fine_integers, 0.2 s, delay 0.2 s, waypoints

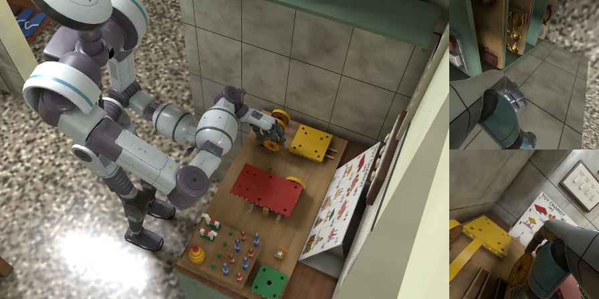R 624 134 930, 38 -19 -90, 90 -13 41, 48, tips 21 11 153, 22 104 155, 9 55 79. L 332 276 712, -44 83 -34, -71 -9 70, 56, tips 22 -19 153, 30 -96 155, 6 -96 154. Base. Camera 834 -949 2585, -19 50 -84, 95 31 -3
62415,13358,92957,20829,17608,2425,4775,2139,1145,15344,2160,10446,15467,852,5474,7903,33219,27557,71155,-14140,20183,17086,5627,2150,-1933,15344,2959,-9571,15486,619,-9629,15448,0,0,0

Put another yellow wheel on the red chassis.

64395,5817,91297,19709,16501,3841,3340,2218,2824,15248,2245,8787,15375,853,5628,7874,33236,27600,71235,-14135,20181,17095,5683,2134,-1982,15343,2960,-9576,15484,620,-9637,15448,0,0,0
